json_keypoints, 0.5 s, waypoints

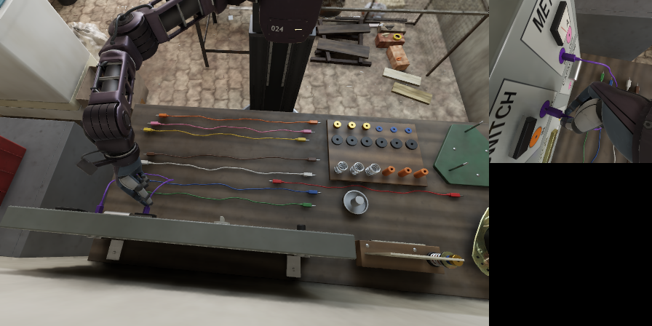R 662 -314 215, 58 58 -58, 0 -70 -71, 0, tips 13 29 104, 14 48 106, 6 36 63, -8 34 56, -18 33 50. Base. Camera 750 -63 739, -36 -6 -93, -9 100 -3
{"arm": {"points": [592.7, -383.9, 283.6, 661.9, -307.2, 221.7, 661.9, -321.4, 207.4], "thumb": [12.8, 29.4, 104.5], "index": [13.7, 48.2, 105.8], "middle": [5.6, 36.3, 62.7], "ring": [-8.4, 33.9, 55.6], "little": [-18.0, 32.7, 50.0]}, "base": [0.0, 0.0, 0.000]}

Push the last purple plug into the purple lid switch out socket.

{"arm": {"points": [597.6, -383.7, 284.2, 666.8, -307.0, 222.3, 666.8, -321.3, 208.0], "thumb": [13.5, 38.7, 102.9], "index": [14.9, 36.9, 103.2], "middle": [5.6, 36.3, 60.2], "ring": [-8.4, 33.9, 53.6], "little": [-17.6, 32.8, 48.6]}}
